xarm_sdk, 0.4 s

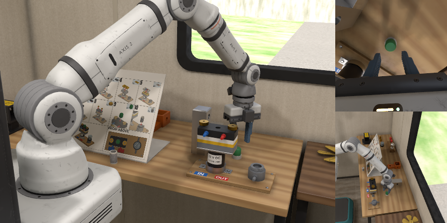R 635 -265 70, -1 0 -100, 73 -68 -1, 44. Base. Camera -508 -542 566, 85 40 -33, 43 -90 1
arm.set_servo_cartesian([635.1, -264.8, 70.3, -179.5, 0.1, 47.1])
arm.set_gripper_position(343)
base.move(0.0, 0.0, 0.0)

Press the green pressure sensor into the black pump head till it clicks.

arm.set_servo_cartesian([636.0, -264.0, 64.5, -179.6, 0.0, 47.0])
base.move(-0.2, 0.0, 0.0)
